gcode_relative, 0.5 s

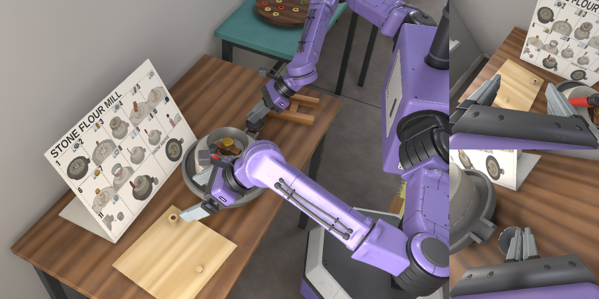R 501 -49 62, 62 30 -73, 39 -92 -4, 6. L 558 417 231, 70 -1 -71, -2 -100 1, 94. Camera 358 1040 1065, 14 -67 -72, -98 -21 0

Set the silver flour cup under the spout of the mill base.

T1 G91 G1 X-1.0 Y12.4 Z-12.3 A1.1 B-0.3 C0.0 S4.7
T2 G91 G1 X0.0 Y0.0 Z0.0 A0.0 B0.0 C0.0 S94.0
